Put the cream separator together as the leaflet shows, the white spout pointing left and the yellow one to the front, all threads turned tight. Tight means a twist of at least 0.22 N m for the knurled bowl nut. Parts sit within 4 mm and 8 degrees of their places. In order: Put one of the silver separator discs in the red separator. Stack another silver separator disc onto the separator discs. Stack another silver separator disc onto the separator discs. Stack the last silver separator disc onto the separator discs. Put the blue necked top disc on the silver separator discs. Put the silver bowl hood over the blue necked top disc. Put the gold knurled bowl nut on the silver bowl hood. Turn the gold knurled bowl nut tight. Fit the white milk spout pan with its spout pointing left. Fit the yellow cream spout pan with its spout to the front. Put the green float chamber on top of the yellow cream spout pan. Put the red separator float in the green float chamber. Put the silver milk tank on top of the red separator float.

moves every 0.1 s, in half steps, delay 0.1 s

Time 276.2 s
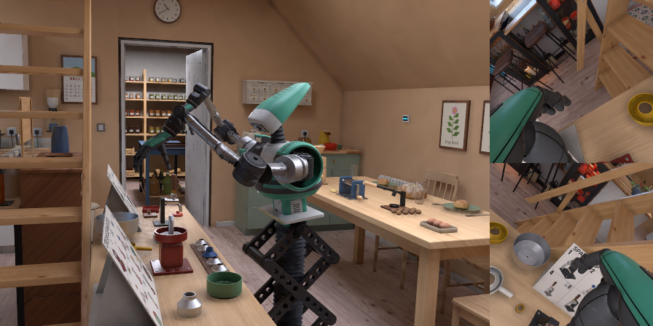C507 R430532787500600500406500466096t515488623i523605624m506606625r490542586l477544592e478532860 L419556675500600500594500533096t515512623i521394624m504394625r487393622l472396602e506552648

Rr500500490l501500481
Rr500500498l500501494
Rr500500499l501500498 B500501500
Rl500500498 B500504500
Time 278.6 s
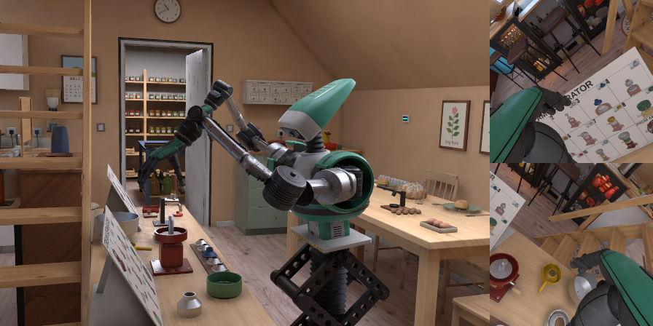C507 R458532697500600500405500470096t515488623i523606624m506606625r490540566l479539560e508532772 L442556586500600500596500529096t515512623i521394624m504394625r487393622l472396602e528552559

B503569496
B503568496
B504566496
B503564496
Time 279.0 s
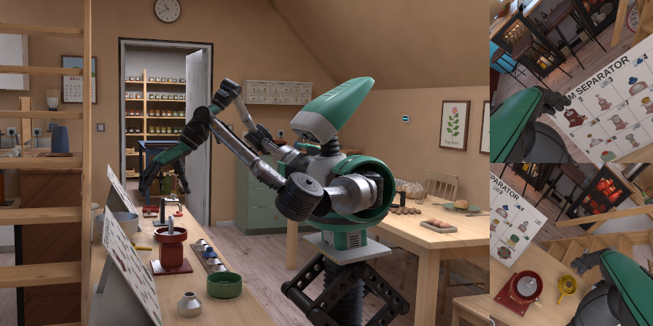C507 R466532669500600500404500471096t515488623i523606624m506606625r490540566l479539560e517532744 L449556558500600500596500528096t515512623i521394624m504394625r487393622l472396602e534552531

B503561496
B503558497
B503555497
B503552497
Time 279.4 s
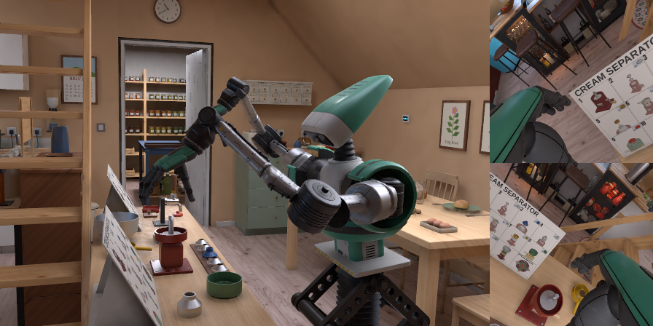C507 R472532645500600500404500472096t515488623i523606624m506606625r490540566l479539560e525532718 L455556534500600501596500527096t515512623i521394624m504394625r487393622l472396602e540552505

B502547497
B502543497
B502539498
B502534498
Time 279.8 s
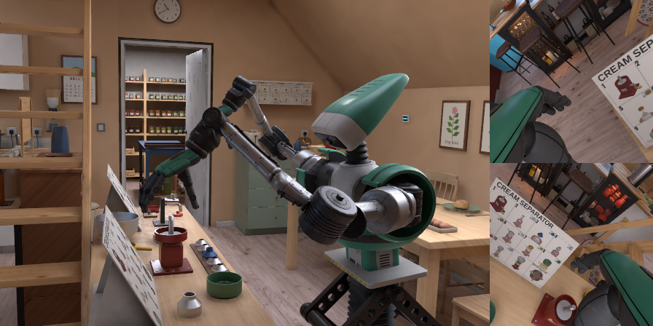C507 R477532626500600500404500473096t515488623i523606624m506606625r490540566l479539560e530532699 L458556516500600501596500526096t515512623i521394624m504394625r487393622l472396602e544552485

B501528498
B501523498
B501518499
B501513500
